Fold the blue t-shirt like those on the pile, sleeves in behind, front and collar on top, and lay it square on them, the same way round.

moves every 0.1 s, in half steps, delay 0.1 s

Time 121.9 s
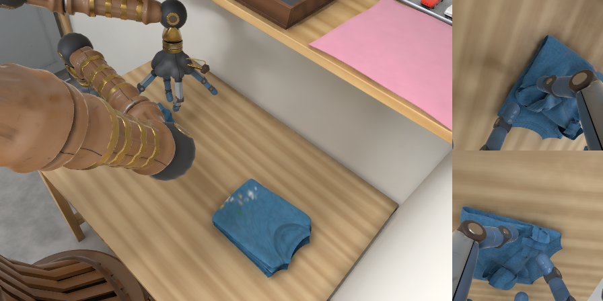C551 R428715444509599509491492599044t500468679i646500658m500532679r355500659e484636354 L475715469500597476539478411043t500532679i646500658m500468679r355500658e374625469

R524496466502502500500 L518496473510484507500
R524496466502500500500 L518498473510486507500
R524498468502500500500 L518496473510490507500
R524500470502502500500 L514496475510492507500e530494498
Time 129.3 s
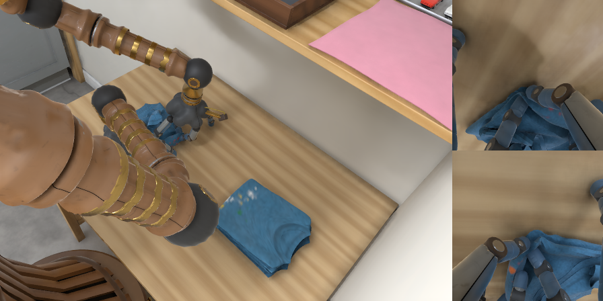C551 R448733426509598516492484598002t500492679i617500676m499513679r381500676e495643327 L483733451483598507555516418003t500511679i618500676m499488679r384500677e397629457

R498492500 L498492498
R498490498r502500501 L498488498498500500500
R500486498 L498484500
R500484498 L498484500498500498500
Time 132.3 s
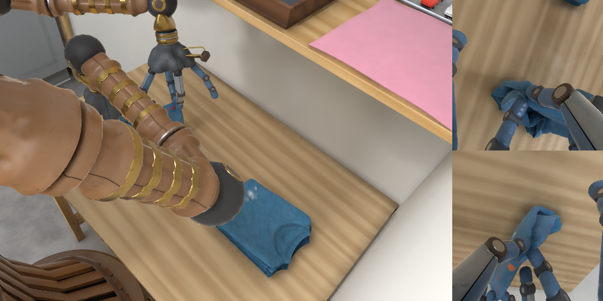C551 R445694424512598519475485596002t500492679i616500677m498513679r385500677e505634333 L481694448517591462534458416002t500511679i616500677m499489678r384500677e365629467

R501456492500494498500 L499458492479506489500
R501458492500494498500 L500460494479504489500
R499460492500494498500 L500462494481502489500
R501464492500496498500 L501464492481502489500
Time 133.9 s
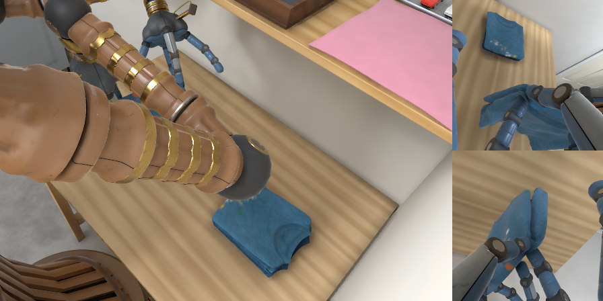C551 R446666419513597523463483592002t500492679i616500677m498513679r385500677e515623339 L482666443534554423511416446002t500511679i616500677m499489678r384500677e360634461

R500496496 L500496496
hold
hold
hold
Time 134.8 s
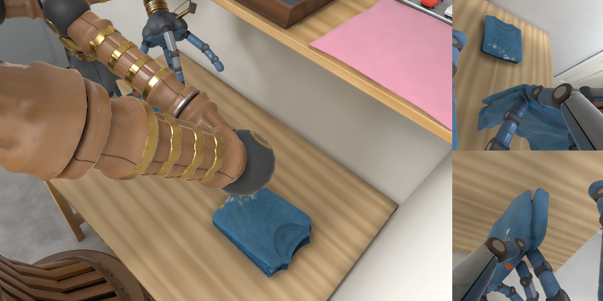C551 R446666419513596523463484591002t500492679i616500677m498513679r385500677e516621340 L482666442535552422510415448002t500511679i616500677m499489678r384500677e360634460

hold
hold
hold
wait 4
Re508490505
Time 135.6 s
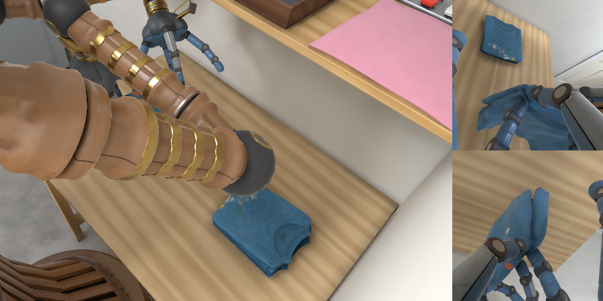C551 R446666419513596523463483591002t500492679i616500677m498513679r385500677e516621340 L482666442535552422510415448002t500511679i616500677m499489678r384500677e360634460

Re521470513
Re529456520
Re529452522
Re526452524
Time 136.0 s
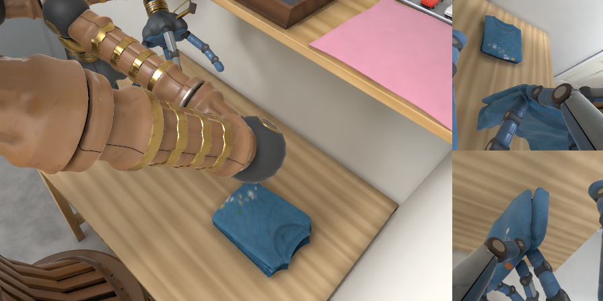C551 R446666419514596524463483591002t500492679i616500677m498513679r385500677e520616343 L482666442535552422510415448002t500511679i616500677m499489678r384500677e360634460

Re526450524
R498498496e524448524
Re517460517
hold
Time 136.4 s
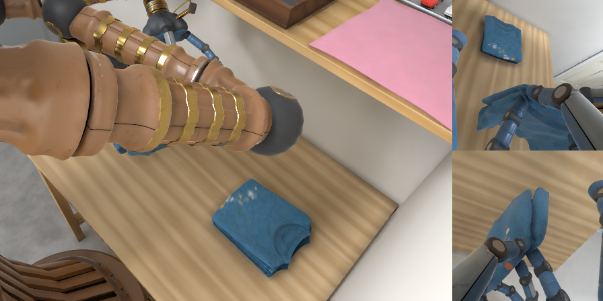C551 R446666419514596524463483591002t500492679i616500677m498513679r385500677e525605349 L482666442535552422510415448002t500511679i616500677m499489678r384500677e360635460

hold
hold
hold
B500500497
B499502487
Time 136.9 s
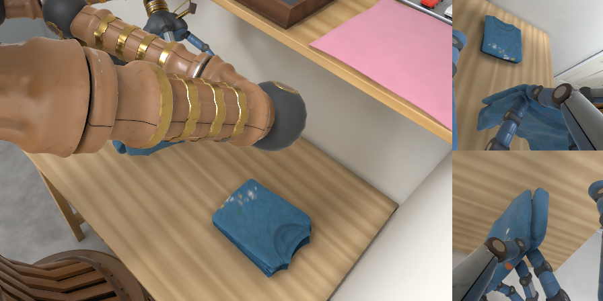C551 R446666419513596523463483591002t500492679i616500677m498513679r385500677e526603349 L482666442535552422510415448002t500511679i616500677m499489678r384500677e360634460

B498505472
B497508458
B496509447
B496511438
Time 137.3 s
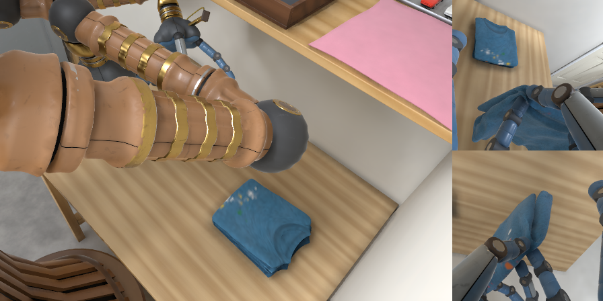C551 R452666413516596522472483595002t500492679i616500677m498513679r385500677e525603339 L491666433527552419505415447002t500511679i616500677m499489678r384500677e368635463

B496512433
B496512431
B496511433
B496510439
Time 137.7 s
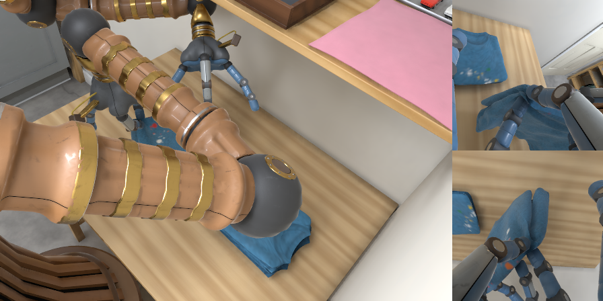C551 R463666400520596518492483598002t500492679i616500677m499513679r385500677e519603313 L505666412509552415494415447002t500511679i616500677m499489678r384500677e391634466

B497509449
B498507461
B498504474
hold
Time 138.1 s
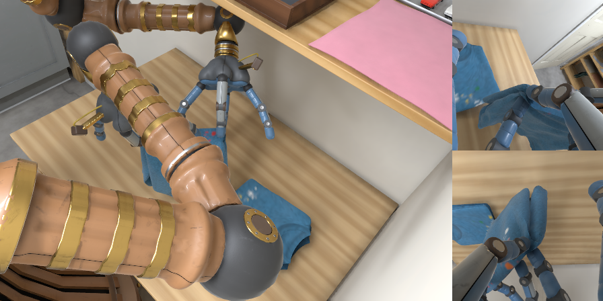C551 R469666390522596515506483598002t500492679i616500677m499513679r385500677e510603294 L512666396497552415486415448002t500511679i616500677m499489678r384500677e409634465

hold
hold
hold
hold
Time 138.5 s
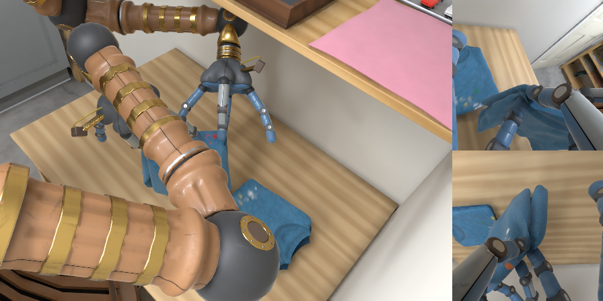C551 R469666390522596515507483598002t500492679i616500677m499513679r385500677e509603292 L512666395496552415486415449002t500511679i616500677m499489678r384500677e410634465

hold
hold
hold
hold
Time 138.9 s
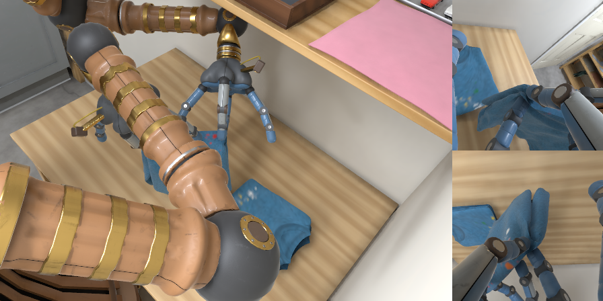C551 R469666390522596515507483598002t500492679i616500677m499513679r385500677e509603292 L512666395496552415486415449002t500511679i616500677m499489678r384500677e410634465

hold
hold
hold
hold
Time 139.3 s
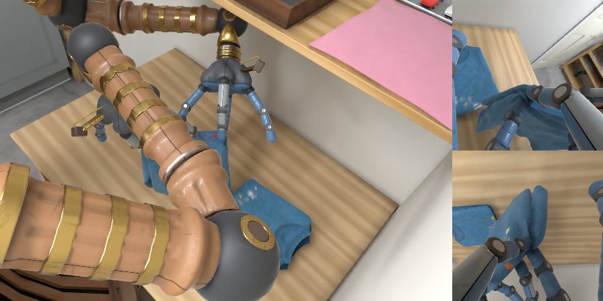C551 R469666390522596515507483598002t500492679i616500677m499513679r385500677e509603292 L512666395496552415486415449002t500511679i616500677m499489678r384500677e410635465

hold
hold
hold
hold
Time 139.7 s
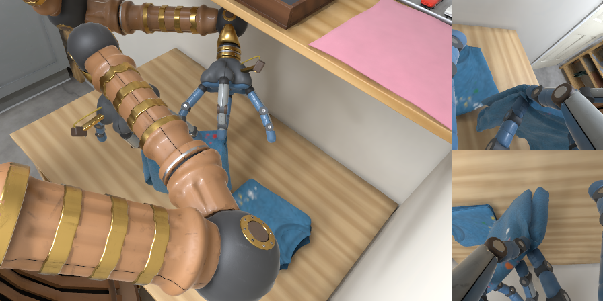C551 R469666390522596515507483598002t500492679i616500677m499513679r385500677e509603292 L512666395496552415486415449002t500511679i616500677m499489678r384500677e410635465

hold
hold
hold
hold
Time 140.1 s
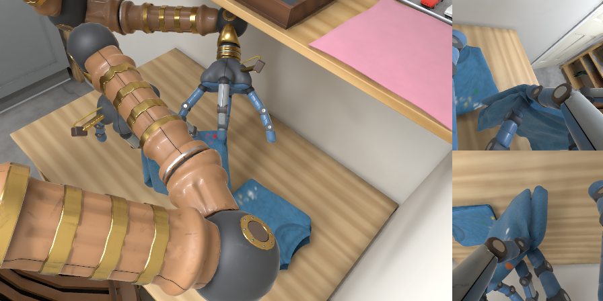C551 R469666390522596515507483598002t500492679i616500677m499513679r385500677e509603292 L512666395496552415486415449002t500511679i616500677m499489678r384500677e410634465

hold
hold
R500498496
R507498490496498498500 L506498494500498500500
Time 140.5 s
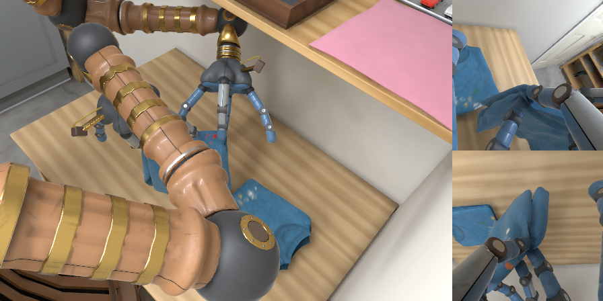C551 R469666390522596515507483598002t500492679i616500677m499513679r385500677e509603292 L512666395496552415486415449002t500511679i616500677m499489678r384500677e410634465

R515498485490496495500 L517496491500496500500
R523496482486494495500 L523496490502494500500
R527496480484492495500 L525496488502494498500
R530496476482492493500 L527496486500492498500
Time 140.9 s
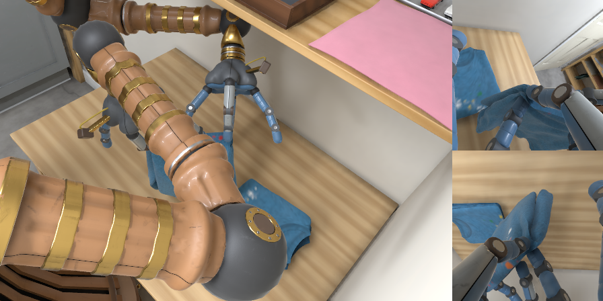C551 R473665386525596508503491600002t500492679i616500677m499513679r385500677e511600293 L516665393499553415488416448002t500511679i616500677m499489678r384500677e412634465

R532496474483492491500e517464511 L529496486500490498500
R534496472481490491500e525444516 L533496484500490498500
R540496471479490490500e527428522 L535494482500490498500
R544496469479492490500e521438517 L539494483500490498500
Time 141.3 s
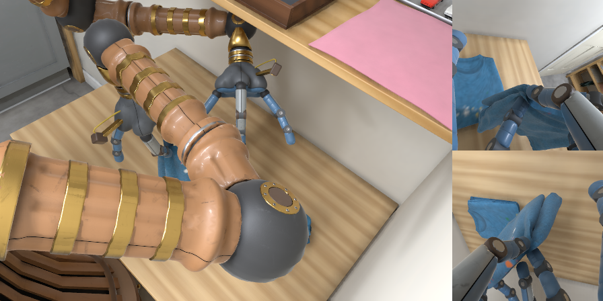C551 R481665381531595497495505600002t500492679i616500677m499513679r385500677e515591296 L524665390505553415490416447002t500511679i616500677m499489678r384500677e416634463

R544496467479490489500e519436521 L539496481500488498500
R547496465479490489500e520422525 L541496481500488498500
R549494465477490488500e515436521 L543494481500486498500
R549494463477490488500e507460513 L544494479500486498500
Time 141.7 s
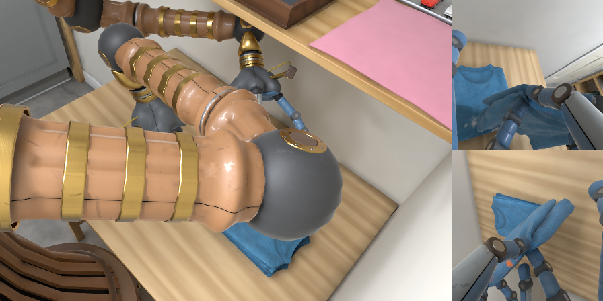C551 R493664373540590484489522597001t500492679i616500677m498513679r385500677e520575300 L534664387512553416494416446002t500511679i616500677m499489678r384500677e421632462

R551496461477490486500 L544496479500486498500
R555498462479490487500 L546496477500486498500
R553500462479490487500 L546498477500484498500
R555500460479492487500 L546498477500484496500
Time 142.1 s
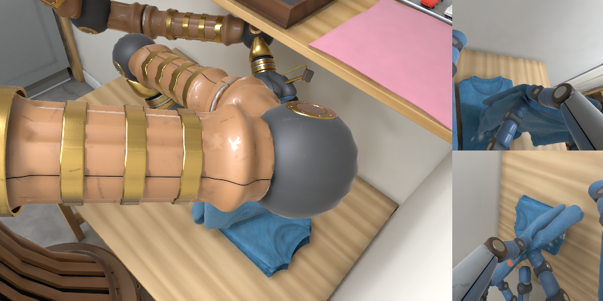C551 R505664365550582473484539591001t500492679i616500677m498513679r385500677e521568302 L545664382521553417499416446002t500511679i616500677m499489678r384500677e426631459

R555500462479492487500e503474508 L546498477498484496500e525492488
R557500462479492487500 L546498477498484498500e527490488
R557500462479492487500 L546498479498484498500
R555500460481492487500 L546498477498484496500
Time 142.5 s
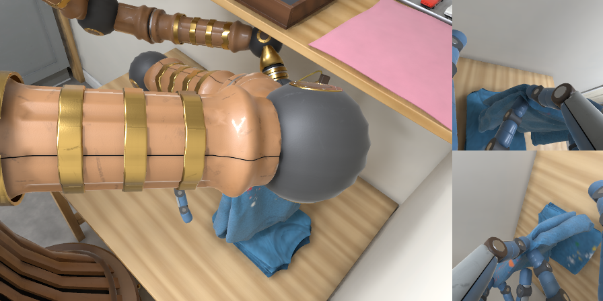C551 R519664356560572464483555582001t500492679i616500677m498513679r385500677e522562303 L556664378530551420504415447002t500511679i616500677m499489678r384500677e431630456

R557498460481492487500 L546498477500484496500
R555500462483494489500 L544498477500484496500
R555500464483494489500 L542498479498484496500
R553500466483496489500e499490510 L542498479498484496500
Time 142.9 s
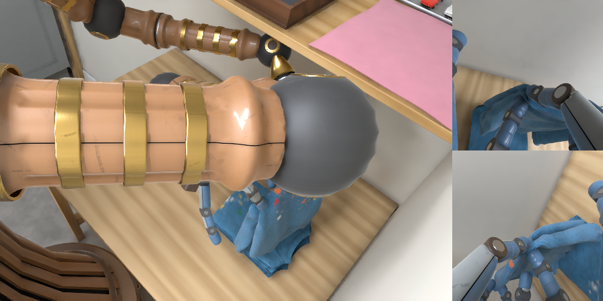C551 R532664347568560458484568572001t500492680i616500677m498513679r385500677e522559303 L567664373540550423508415449002t500511679i616500677m499489678r384500677e436629452

R551498465485496489500e499488510 L540498479498486496500
R550498467487496491500 L537498481498486496500
R548500469487496491500e501508490 L535498480498486498500
R544500471487498491500e501514488 L533500480500486498500
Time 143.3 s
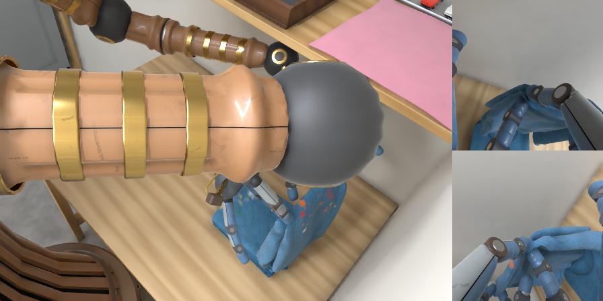C551 R544664340573550453488577563001t500492680i616500677m498512679r385500677e522556304 L577663369548548427512414451002t500511679i616500677m499489678r384500677e441629448

R542500471486498493500 L531498482500486496500
R540498473488498493500 L529498484498488496500
R538498477490498493500 L527498484498488496500
R534500478490498493500 L523498486498488496500e519490485
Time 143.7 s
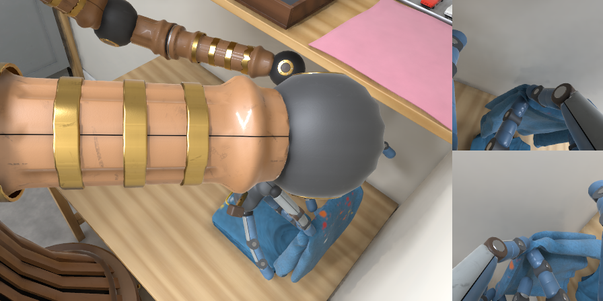C551 R555664334576541450491583555001t500492680i616500677m498512679r385500677e522558302 L585664365555547431515413453002t500511679i616500677m500489678r384500677e444628444

R529500480492498495500 L519498487498490498500e519490487
R525498484492500497500 L519496491500492498500
R521498485494500498500 L515496491500494498500
R511498491 L506496494
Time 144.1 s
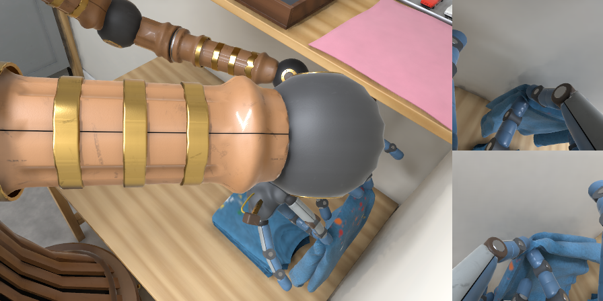C551 R562664330578536448493587549001t500492680i616500677m498512679r385500677e522558302 L590664362561545435517412455002t500511679i616500677m500489678r384500677e447626441

hold
hold
hold
hold
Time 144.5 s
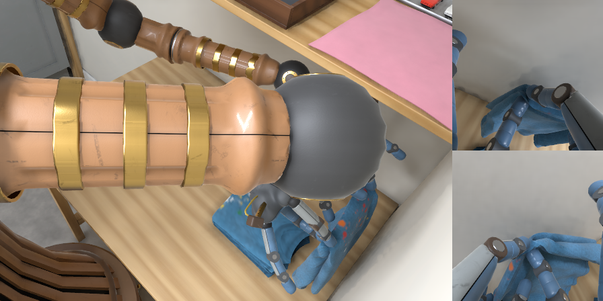C551 R563664329578535448493587549001t500492680i616500677m498512679r385500677e522558302 L591664362561545435517412455002t500511679i616500677m500489678r384500677e448626440

hold
R496498502 L496498502
hold
hold
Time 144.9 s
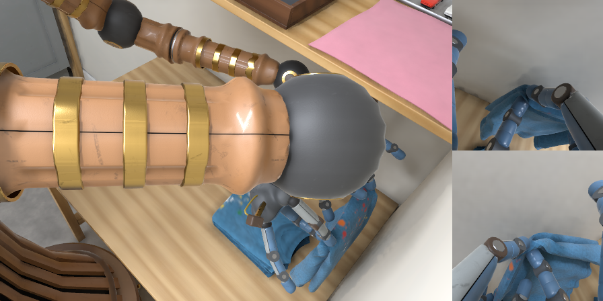C551 R562664329578535448493587549001t500492680i616500677m498512679r385500677e522558302 L591664362561545435517412455002t500511679i616500677m500489678r384500677e448626441

hold
hold
hold
hold
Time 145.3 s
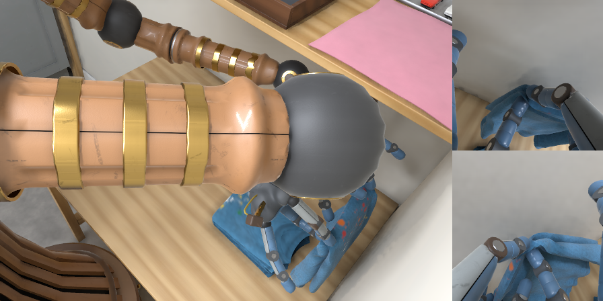C551 R562664329578535448493587549001t500492680i616500677m498512679r385500677e522558302 L591664362561545435517412455002t500511679i616500677m500489678r384500677e447626441

hold
hold
R494502502 L492502503
R489508507 L487506507
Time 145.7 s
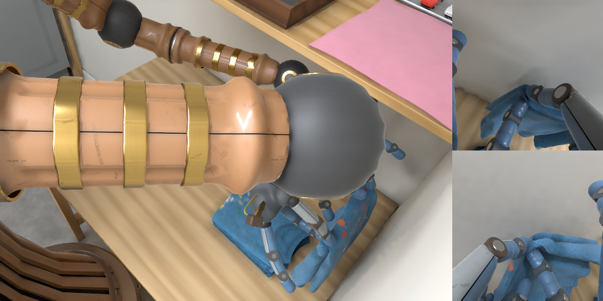C551 R562664329578535448493587549001t500492680i616500677m498512679r385500677e522558302 L591664362561545435517412455002t500511679i616500677m500489678r384500677e447626441

R485510511500502502500 L485508509502500500500
R483512511 L485510511502500502500
R483514511502500502500 L483514511
R483514513502500504500 L481516513502500502500
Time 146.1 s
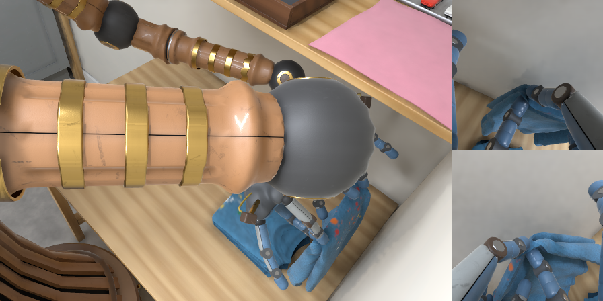C551 R560667332577536448493587549001t500492680i616500677m498512679r385500677e522561303 L588666365561546436518413454002t500511679i616500677m500489678r384500677e445628442

R481516513502502504500e495514518 L481516515502500504500
R479518515502502504500 L479516515502502504500
R479520517504500506500 L477520514504502504500
R477522516504502506500 L477522516504500504500
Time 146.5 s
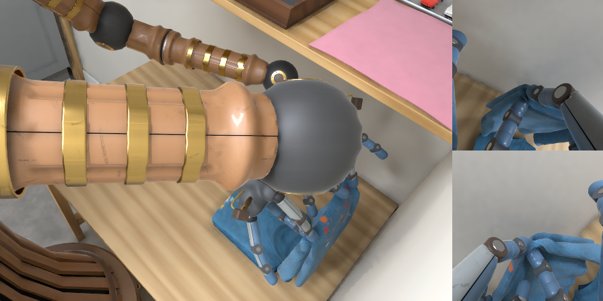C551 R556671335575540448490586551001t500492680i616500677m498512679r385500677e521563306 L584671368559549436520414453002t500511679i616500677m500489678r384500677e442630443

R477522518504502506500 L475522518504502504500
R475524518503502508500 L475524518504502506500e495500512
R475526518503502510500 L477524520504502506500e497498514
R475526520505502510500 L475526520506502506500
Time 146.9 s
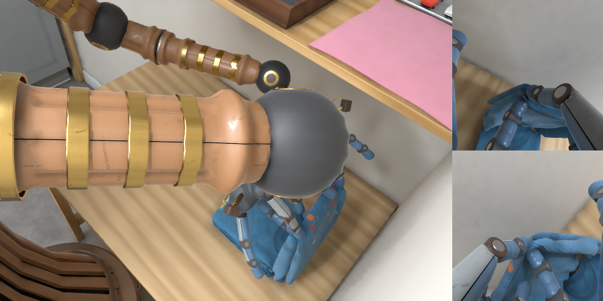C551 R551677339572546447486584553001t500492680i616500677m498512679r385500677e520568308 L579677372557553437523416450002t500511679i616500677m500489678r384500677e438632445

R473526520505502510500 L473526520506502506500
R473526520505502510500 L471526518506502506500
R473526520505502508500 L471528520505502508500
R473528520505502510500e493516516 L473528520505502508500
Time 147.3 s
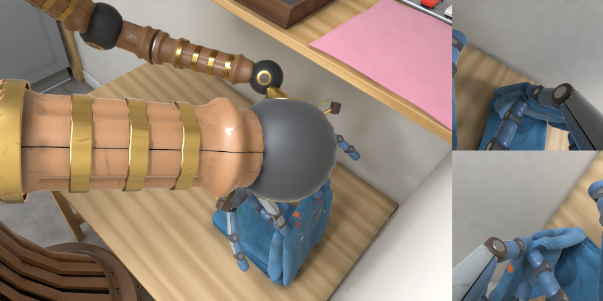C551 R545683344567553448480580556001t500492680i616500677m498512679r385500677e519572309 L573683377554558438526419447002t500511679i616500677m500489678r384500677e434633447

R472530522505502510500e491520517 L472530522505500508500
R472528522505504510500 L470530524505500508500
R470528522505504512500 L470528522505502508500
R470528522505502512500 L470528522506502506500
